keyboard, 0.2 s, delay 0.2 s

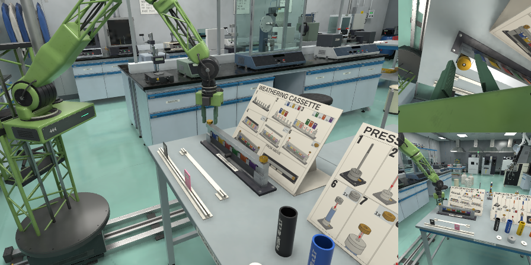R 32 412 1051, 0 100 0, 92 0 -40, 42. Base. Camera 519, -2 40 92, 100 4 0

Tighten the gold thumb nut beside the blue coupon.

> r28
